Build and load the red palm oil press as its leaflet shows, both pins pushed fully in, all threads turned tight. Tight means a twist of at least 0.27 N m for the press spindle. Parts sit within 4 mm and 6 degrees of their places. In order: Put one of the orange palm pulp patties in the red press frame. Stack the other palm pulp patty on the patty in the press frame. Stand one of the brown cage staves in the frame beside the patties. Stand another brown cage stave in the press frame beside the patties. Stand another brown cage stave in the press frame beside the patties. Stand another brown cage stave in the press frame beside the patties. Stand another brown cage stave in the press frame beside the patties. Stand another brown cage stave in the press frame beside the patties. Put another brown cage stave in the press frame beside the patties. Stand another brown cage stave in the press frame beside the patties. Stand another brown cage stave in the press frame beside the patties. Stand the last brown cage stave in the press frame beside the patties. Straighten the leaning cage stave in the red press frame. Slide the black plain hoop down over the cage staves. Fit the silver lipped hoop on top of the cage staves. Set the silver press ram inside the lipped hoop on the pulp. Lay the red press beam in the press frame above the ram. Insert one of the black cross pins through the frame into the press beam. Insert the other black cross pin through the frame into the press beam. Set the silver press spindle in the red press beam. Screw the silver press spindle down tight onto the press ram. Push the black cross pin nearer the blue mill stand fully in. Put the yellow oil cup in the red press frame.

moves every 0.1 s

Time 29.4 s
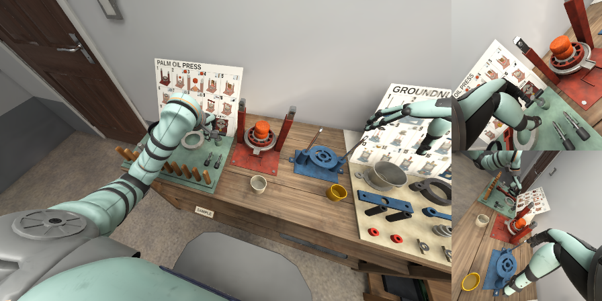C554 R591567306500600499432500573080t513490603i518589604m503590605e633546226 L482600342500600501470501405020t513484604i513439605m505463562e424604294 E518546

L448503499t500499500i500501500m500500501
L448502499i500493502m500500501e466501475
L449502499i499488503e471502473
L449503498e474501472
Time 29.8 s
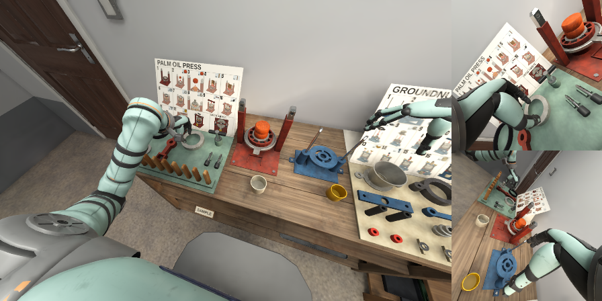C554 R591567306500600499432500573080t513490603i518589604m503590605e633546227 L456602341501600501470502405017t513482604i513440605m505463562e408605282 E518546

L449503498e476501472
L449503498e481501473
L449503498e484500474
L450503498e487499476
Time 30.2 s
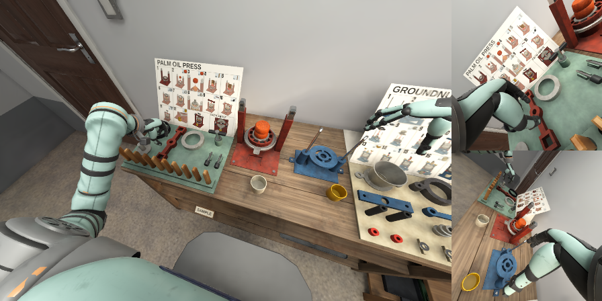C554 R591567306500600499432500573080t513490603i518589604m503590605e633546227 L433603340501600501470501405019t513483604i513439605m505463562e399605269 E518546

L450503498e490499479
L450503498e491499482
L449503498e492499485
L450503498e494498489
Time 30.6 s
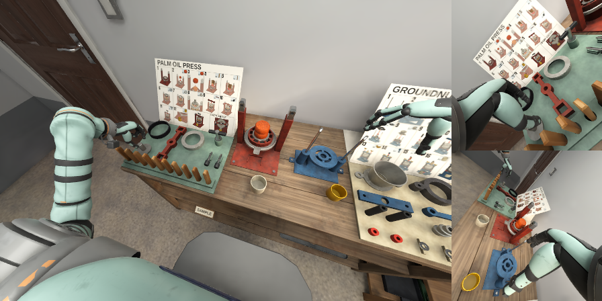C554 R591567307500600499432500573080t513490603i518589604m503590605e633546227 L411605339501600501470502405019t513483604i513439605m505463562e395605260 E518546

L450504498e495498492
L450505498e495497494
L456504498e495496497
L465502499e496497500
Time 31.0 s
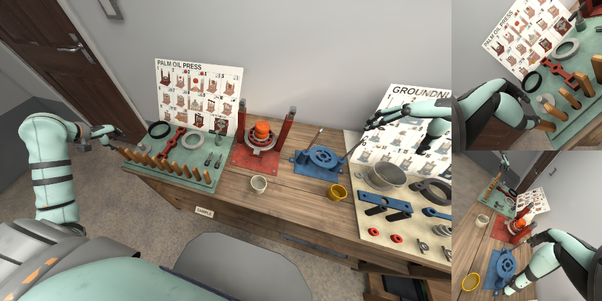C554 R591567307500600499432500573080t513490603i518589604m503590605e633546227 L390608339501600501470502405019t513483604i513439605m505463562e393603257 E518546

L478501499
L492500499
L499499499
L501499499500500500500
hold
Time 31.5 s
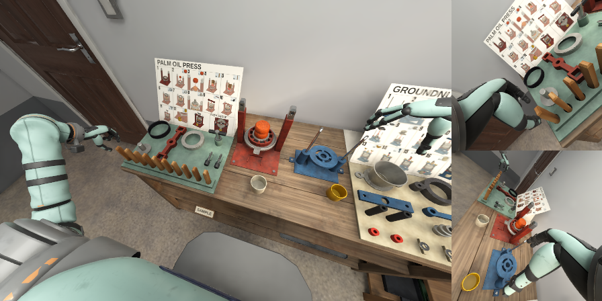C554 R591567306500600499432500573080t513490603i518589604m503590605e633546227 L386608339500600501470501405019t513483604i513439605m505463562e392603257 E518546

hold
hold
hold
L500498499
L501498499
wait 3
